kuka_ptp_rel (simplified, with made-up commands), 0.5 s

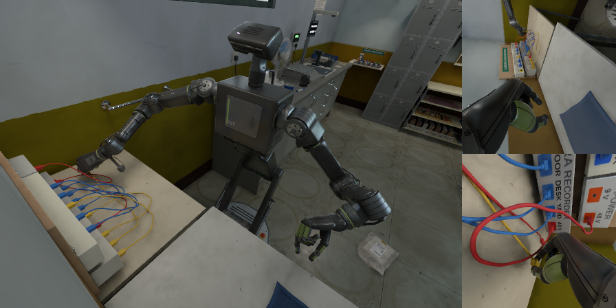R joints 42 63 -64 78 13 -53 33, 525 -574 40, -3 -68 -73, 100 -4 0, 2, tips 15 34 125, 17 58 126, 6 44 71, -10 40 62, -21 39 56. L joints -13 45 43 115 93 -85 -98, 382 419 207, 68 7 -73, -9 100 1, 12, tips 16 -28 125, 15 -66 126, 6 -44 74, -10 -41 66, -21 -39 59. Torso joints 426. Base. Camera 785 383 763, -69 -42 -59, -57 82 9

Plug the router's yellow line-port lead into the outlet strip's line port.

R: PTP_REL {A1 -8.70, A2 18.18, A3 0.33, A4 30.59, A5 -3.04, A6 -6.15, A7 9.50}
R: GRIP(0.0)
R: SET_thumb({thumb_x 1.5, thumb_y 11.4, thumb_z -7.3})
R: SET_index({index_x 2.8, index_y -11.6, index_z -8.5})
R: SET_middle({middle_x 0.8, middle_y 0.0, middle_z -4.0})
R: SET_ring({ring_x 0.3, ring_y 0.8, ring_z -4.3})
R: SET_little({little_x -0.7, little_y 0.6, little_z -2.8})
L: PTP_REL {A1 0.04, A2 0.03, A3 -0.07, A4 -0.05, A5 -0.02, A6 0.03, A7 0.00}
L: GRIP(12.3)
